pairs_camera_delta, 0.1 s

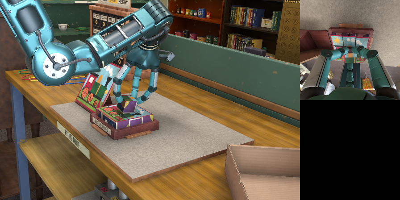R -43 -9 977, -22 91 34, 8 37 -93, 32, tips 0 -14 152, 12 7 153, -39 22 153. Base. Camera 406, 4 -94 -33

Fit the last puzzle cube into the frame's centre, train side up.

position x=-3 y=+0 z=+1 rotation rx=-0.6 ry=+1.3 rz=-3.9 grip=-15 thumb thumb_x=+0 thumb_y=+2 thumb_z=+0 index index_x=-1 index_y=-1 index_z=-1 middle middle_x=+6 middle_y=-3 middle_z=-1 | base forward=+0 left=+0 turn_left=+0.0
